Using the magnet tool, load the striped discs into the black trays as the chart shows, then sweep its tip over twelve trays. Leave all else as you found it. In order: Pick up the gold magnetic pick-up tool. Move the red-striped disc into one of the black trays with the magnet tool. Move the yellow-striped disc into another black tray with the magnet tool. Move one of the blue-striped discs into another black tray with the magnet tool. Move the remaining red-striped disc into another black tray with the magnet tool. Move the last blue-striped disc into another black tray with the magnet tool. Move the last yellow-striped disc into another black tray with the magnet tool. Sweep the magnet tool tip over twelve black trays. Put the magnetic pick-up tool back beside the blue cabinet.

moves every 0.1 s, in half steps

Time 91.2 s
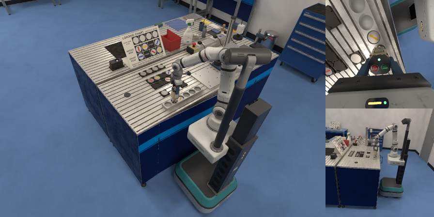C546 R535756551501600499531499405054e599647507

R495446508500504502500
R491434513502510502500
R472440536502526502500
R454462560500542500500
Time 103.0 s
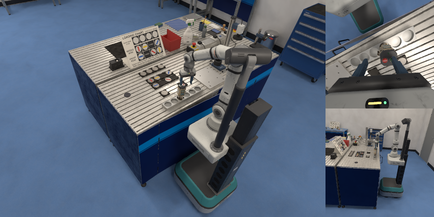C546 R554747562499600500404499473070e609646500

R500516500
R500504500
R498490500
R492478497
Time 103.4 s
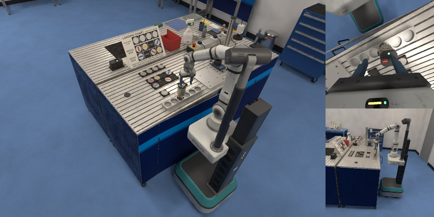C546 R554748562499600500404499473070e609646501

R475482492
R461498488
R467526493
R484548496
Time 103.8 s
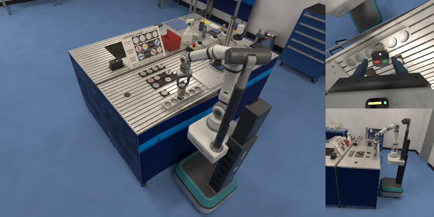C546 R548750560500600500404500473070e607646503

R498552498
R500542500500502500460
R500522500500500500460
R500506500500500500460
